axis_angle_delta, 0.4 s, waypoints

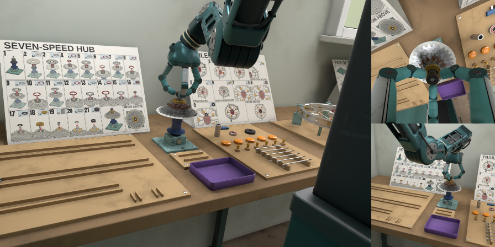R 563 -166 149, -1 0 -100, -81 -59 1, 30, tips 0 -24 137, 20 12 137, -20 12 136. Base. Camera -198 317 367, 79 -53 -32, -52 -84 11

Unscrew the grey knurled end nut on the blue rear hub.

position: 0.0 0.0 -0.1; rotation: -0.01 -0.01 -1.00 39.7; gripper: 1.8; thumb: 0.0 0.7 0.0; index: -0.5 -0.3 0.0; middle: 0.5 -0.3 0.1
base: 0.0 0.0 0.0
